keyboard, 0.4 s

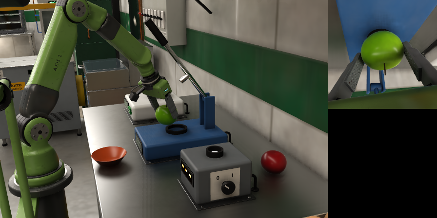R -9 405 1193, 31 91 29, -68 0 74, 79. Camera 544, -1 31 95, 100 4 0

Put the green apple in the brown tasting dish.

> a85 f6 s39 k3 q5 j3 x3
